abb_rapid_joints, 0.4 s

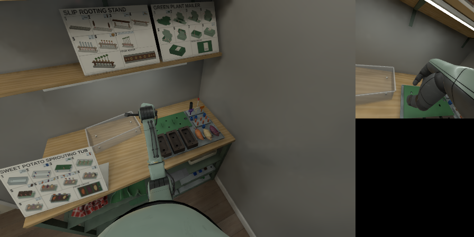R joints 1 28 97 1 -75 21, 778 24 261, 24 22 -94, 94 -29 18, 19, tips 19 29 149, 20 82 150, 8 52 90, -14 49 80. Torso joints 776. Base. Camera 106 -20 899, 68 -19 -71, -27 -96 0
MoveAbsJ [1.1,27.5,97.1,0.8,-75.2,20.6], vmax, fine, tool0;
g_MoveTo 19.0;
Set_thumb [19.4,29.3,148.5];
Set_index [20.4,82.3,150.1];
Set_middle [7.8,52.4,89.5];
Set_ring [-13.6,48.6,79.9];
Set_torso [776.1];
Set_base [0.0,0.0,0.0];

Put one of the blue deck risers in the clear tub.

MoveAbsJ [1.2,27.5,97.2,0.6,-75.3,21.0], vmax, fine, tool0;
g_MoveTo 18.7;
Set_thumb [19.6,29.8,148.4];
Set_index [20.1,83.1,150.3];
Set_middle [7.7,52.3,89.9];
Set_ring [-13.6,48.5,80.3];
Set_base [93.3,-7.9,-10.2];
